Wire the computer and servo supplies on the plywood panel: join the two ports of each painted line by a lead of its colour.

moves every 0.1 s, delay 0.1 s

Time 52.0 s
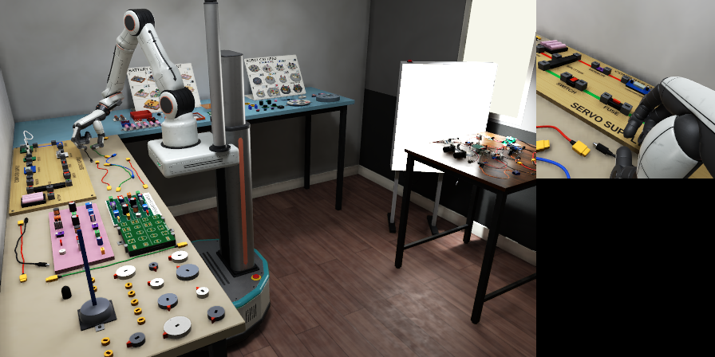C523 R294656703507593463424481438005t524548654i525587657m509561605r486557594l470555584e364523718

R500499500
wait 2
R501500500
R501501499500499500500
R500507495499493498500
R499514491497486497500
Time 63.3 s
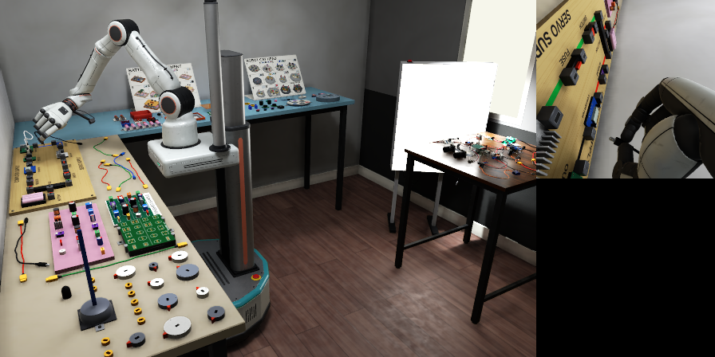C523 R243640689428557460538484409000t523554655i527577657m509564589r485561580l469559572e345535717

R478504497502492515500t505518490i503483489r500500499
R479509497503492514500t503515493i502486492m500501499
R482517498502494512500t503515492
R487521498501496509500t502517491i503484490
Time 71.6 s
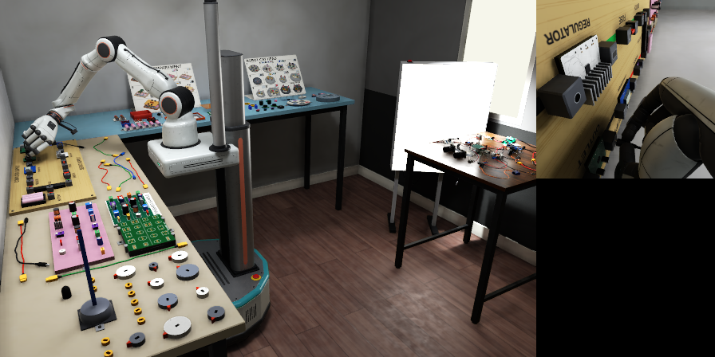C523 R232655686431558457552498414000t521555654i526579657m509564589r486561579l469559572e332549717

hold
hold
hold
R503502500t503510496i502490495
R501500500500500500500t500501500i500499500
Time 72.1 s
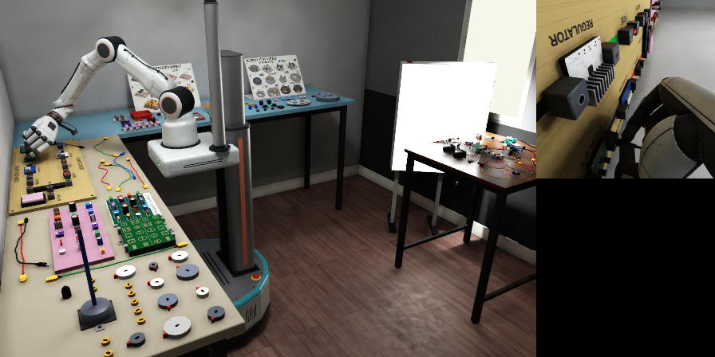C523 R232656687431558457552497414000t521555654i526579657m509564589r486561579l469559572e332549717

Rt500499500i500501500
R501500499t500498500i500502500
Rt500497500i500502500
Rt500497500i500503500
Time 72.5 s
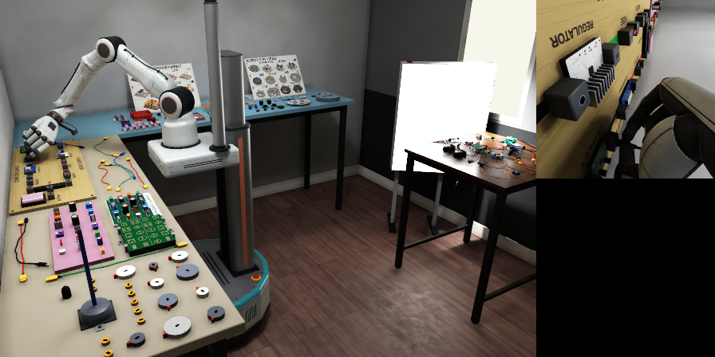C523 R232656686431558457552497414000t521553655i526581657m509564589r486561579l469559572e332549717

Rt501494500i499505500m500499505r500499502l500499502
Rt502495500i499504499m500499508r500497509l501497508
Rt503496500m500499508r500499507l500499506
R502498502t503496501m500500508r500499504l500499503
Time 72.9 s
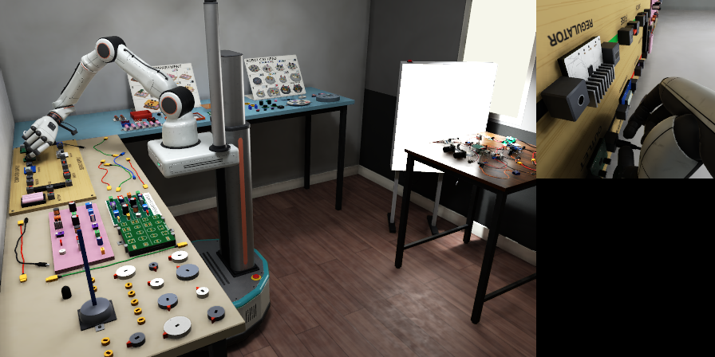C523 R232656686431558457552498415004t522549654i525586657m509563596r486559586l469557578e332549717

R507494505t504493501i500503500m500502505r500500503l501498504
R514489509501500498500t503492501m500500503
R521485512502499495500t501495500m500500503r500500503l501499505
R526481514503499492500t499500500r500500503
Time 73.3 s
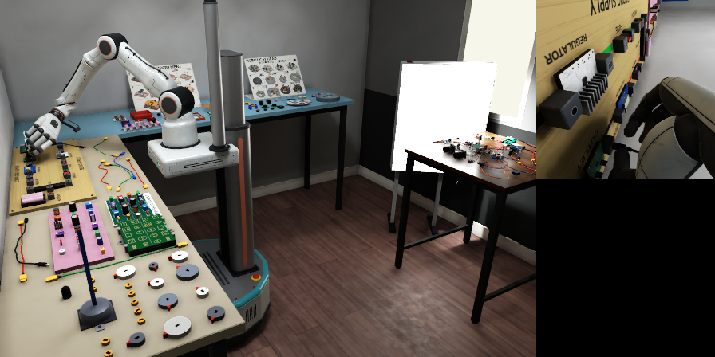C523 R237652690433561458552498415013t526542655i525589657m509563602r486559590l470555582e336544718

R529480515505498488500m499500502
R529480515507498485500t499502500m499499502r500499502
R528482514508498484500m500499502r500499502
R528484514508499484500
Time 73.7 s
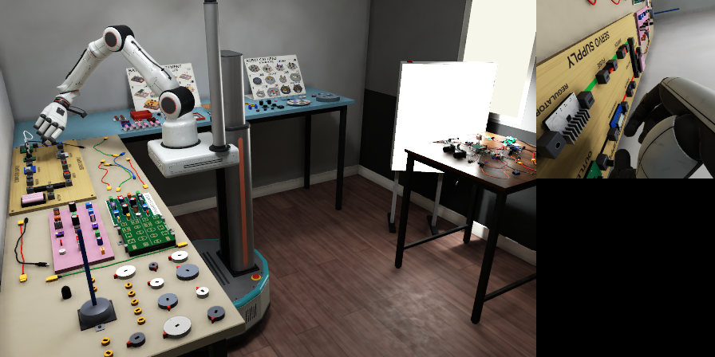C523 R250645697447577463553495415011t525544655i525589657m509562605r486558592l470555584e343537717

R527485515508499483500
R526486517509499484500
R523487521509499484500
R521489525509499484500
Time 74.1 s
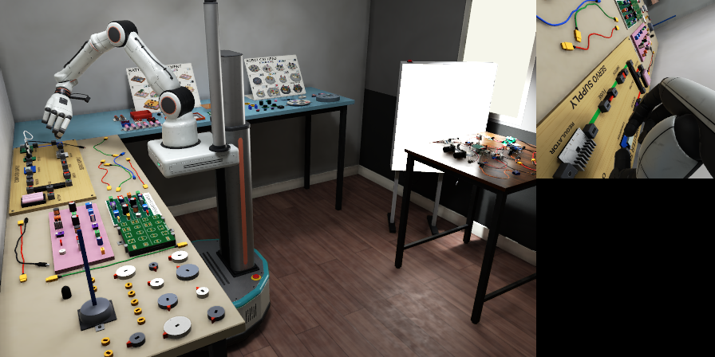C523 R262640706467591474552494415010t525544655i525589657m509562605r486558593l470555584e347533716

R515494530510499484500
R509499533510500485500
R502503535510500484500
R496507534510500485500
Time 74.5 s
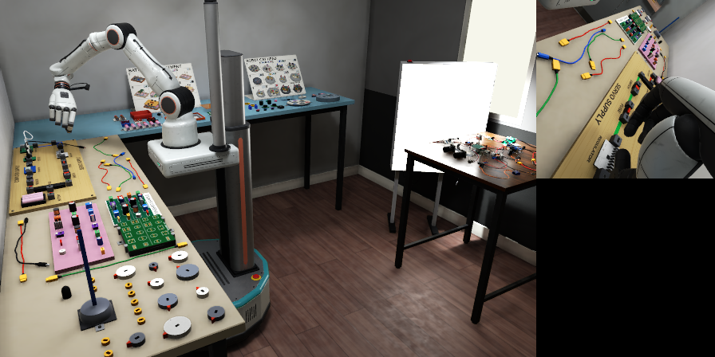C523 R267639720488598487551495414010t525544655i525589657m509562605r486558593l470555584e341539719

R493512534511501486500
R493515532511501487500
R495520526509500489500
R497525519507500492500
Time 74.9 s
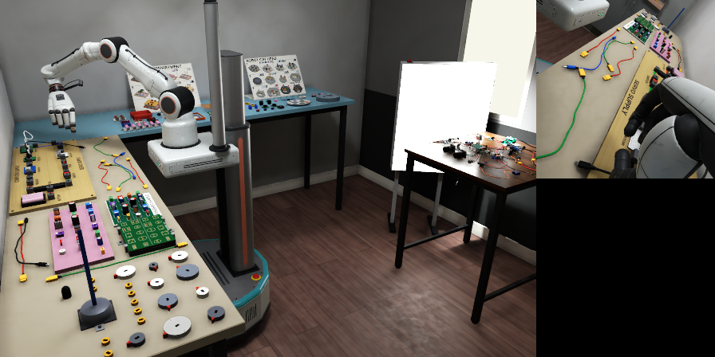C523 R264647736509600502550497413010t525544655i525589657m509562605r486558593l470555584e330554723

R500524510505500496500
R501519504503500498500
R501510500
hold
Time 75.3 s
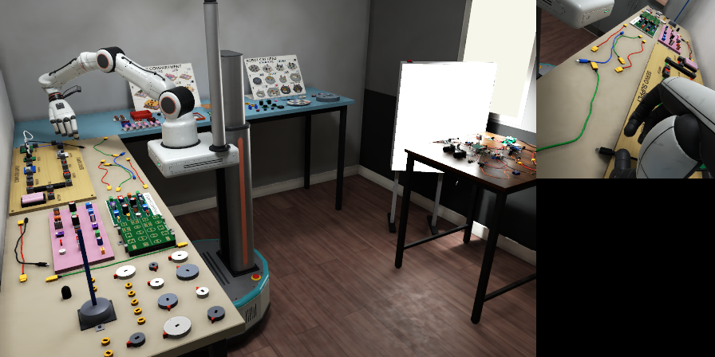C523 R264654738513599505549498413010t525544655i525589657m509562605r486558593l470555584e327561725

hold
hold
R505508501503499502500
R508517502505498503500
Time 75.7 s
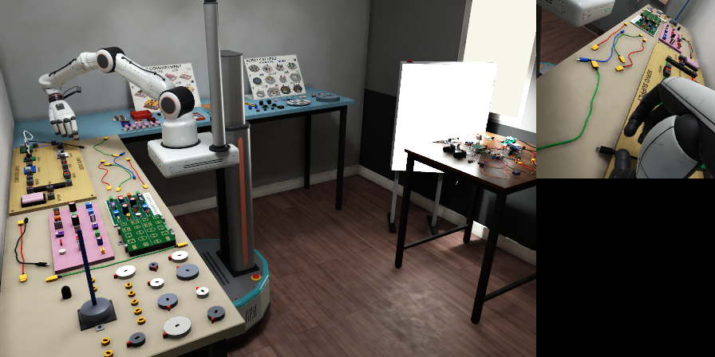C523 R265657739511599508550501414010t525544655i525589657m509562605r486558593l470555584e327559724

R509520501507498504500
R507520500507498505500
R504517500504498504500
R502513500
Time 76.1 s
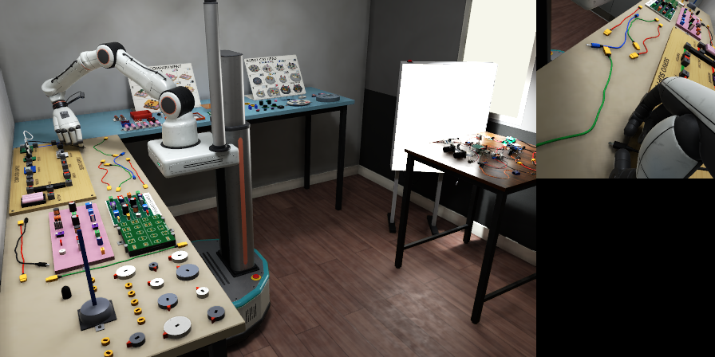C523 R267665740506599515552510415010t525544655i525589657m509562605r486558593l470555584e329555722

R501506499
R501501499
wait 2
Rt499505500i500495500
hold
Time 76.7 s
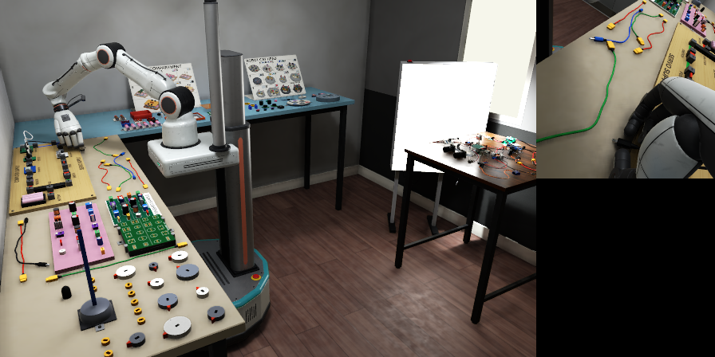C523 R267667739505599515552510415010t525544655i525589657m509562605r486558593l470555584e329556722

Ri500495500
Rt500503500i501495500
Ri501495500
Rt500503500i501495500
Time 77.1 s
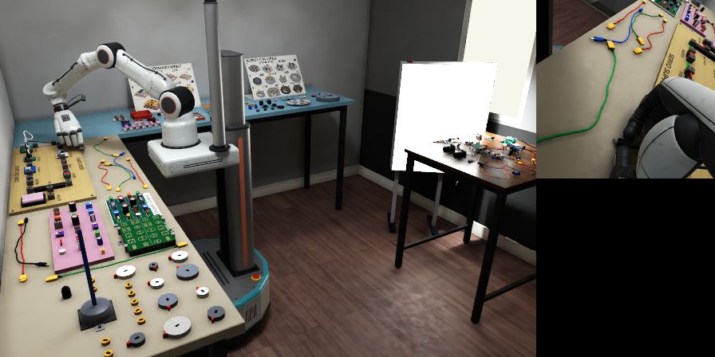C523 R267667740505599515552510415001t525549655i526582657m509562605r486558593l470555584e329556722

Rt499504500i500495500
Rt499502499i500497499
Rt500508496i501492495m500500497r500500497l501501497
Rt501513492i503487491m500499495r500500496l501501496
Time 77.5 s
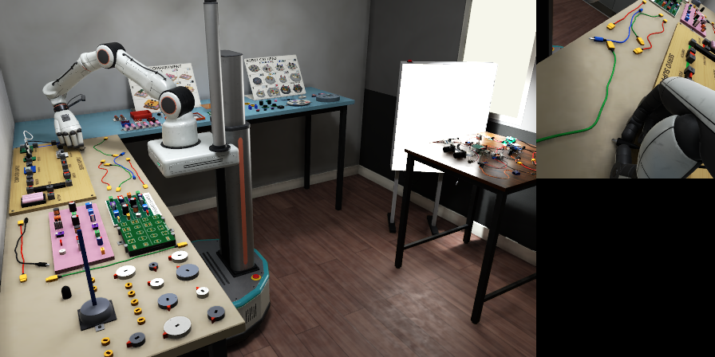C523 R267667739505599515552510415000t525551655i526580657m509562605r486558593l470555584e329556722

Rt501511494i502489493r500500496
Rt500507497i501493497m500500495r500500496l501501496
R501497500m500500495r500500496
R501494500r500501496l501501497
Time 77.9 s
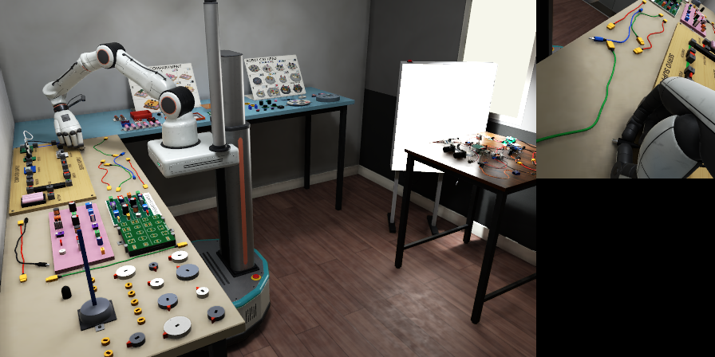C523 R267667739505599515552510415000t525552654i526578656m509562598r486558588l470557579e329556722

R501490500m500500496r499501496l500501497
R501487499m500500496r499501496l500501497
R501488499t501507497i501493497m500500496r499501496l500501497
R501493500m500501496r500501497l500501497
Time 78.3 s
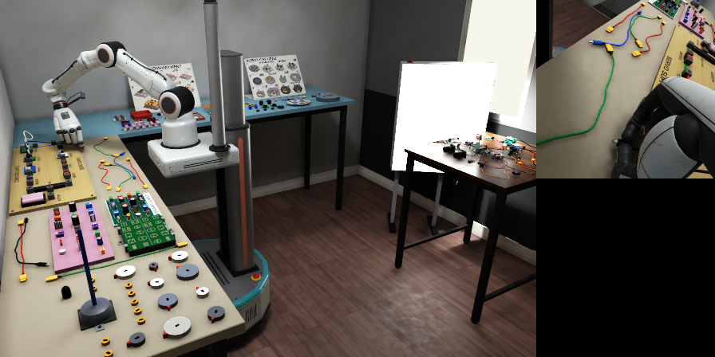C523 R267662739505599515552511415000t524552654i526577656m509561592r486558582l470558575e330554722

Rr500502497l500501498
hold
Rm500502499r499502499
R501493497
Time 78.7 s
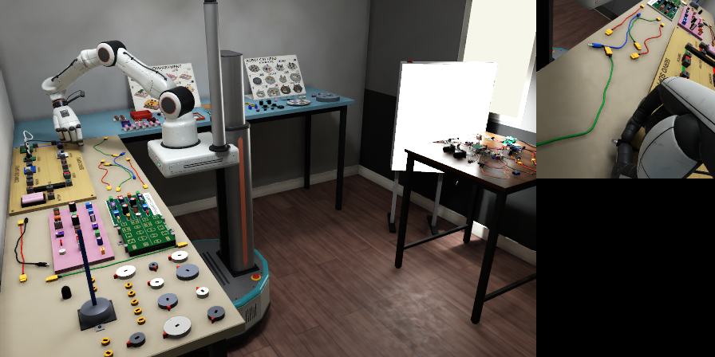C523 R267662740505599515552510415000t524552654i526577656m509563590r486560580l469559573e330554722

R499483492500500502500
R497474486498501506500
R495470480495502510500
R494472476493503513500t502509496i502492496
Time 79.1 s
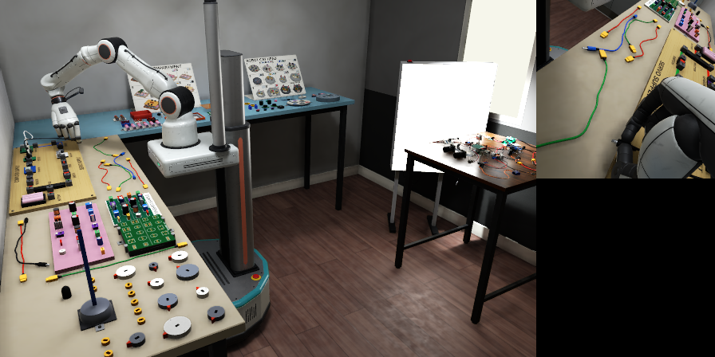C523 R265652734497599512550512414000t524552654i526577656m509564589r485561580l469559573e335545719

R493479473492504515500t502511496i502490495
R493484471491504517500t502513495i502488494
R492486471491503517500t502515493i502487492
R492488470491503517500t502516492i503485491
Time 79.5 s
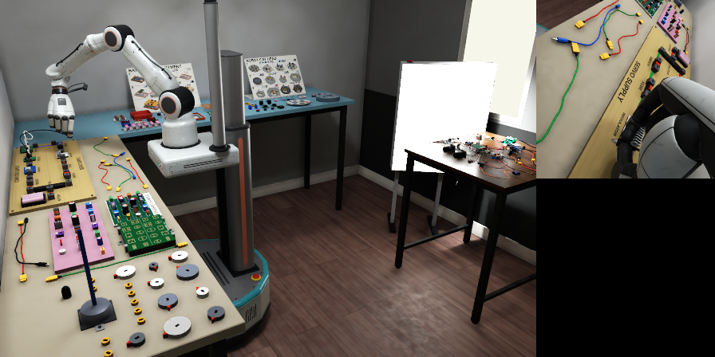C523 R260645721474597501543512410000t525553654i526577657m509564589r485561580l469559573e346534715

R492490469490504517500t502517491i503484490
R492491469491504517500
R491492469491504517500i502484490
R490493468491504517500
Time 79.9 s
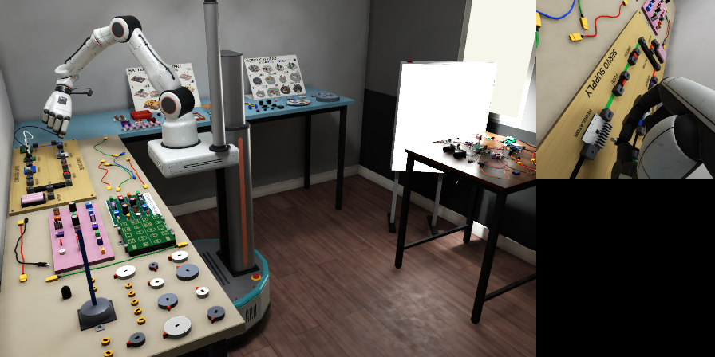C523 R255641709454588492535511407000t524553654i531576657m509564589r485561580l469559573e354526711

R490494468492504517500
R490496468492504517500
R489497466492504518500
R488499466492504518500
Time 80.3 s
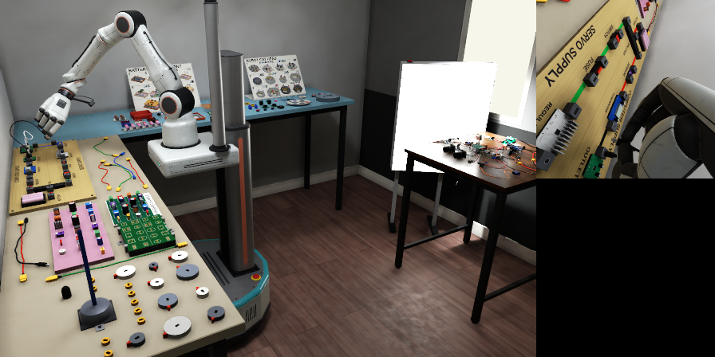C523 R250638694433573486527507404000t524553654i526577657m509564589r485561580l469559573e359523708

R487502466492504518500
R487507466493504518500t504517491
R486512467493505518500
R489519473494505515500
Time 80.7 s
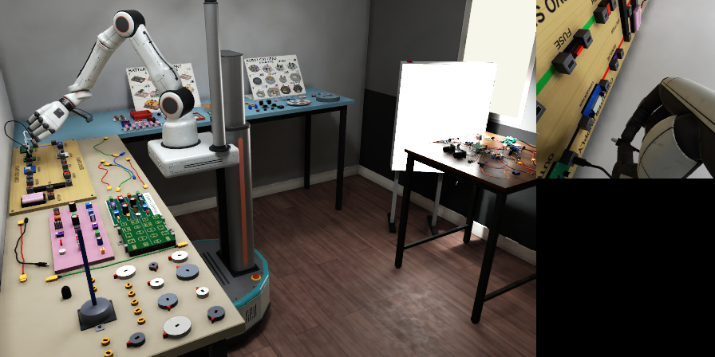C523 R242639677414549485518501402000t524553655i526577657m509564589r485561580l469559573e355525704

R493527483496504511500
R497529490498502508500
R500524496
R502515499499500502500
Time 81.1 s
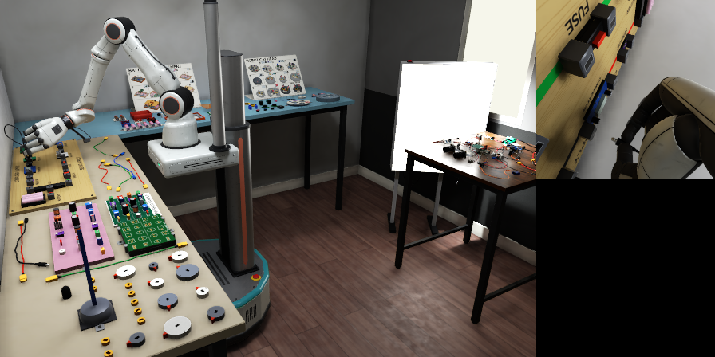C523 R239648672409539487514500401000t525553655i526577657m509564589r485561580l469559573e345532704

Rt503513493i502488493m500500499r500501499l500500499
Rt503508496i502492496r500501498l500501499
Rt502507496i501493496r500501499
Rl501500500
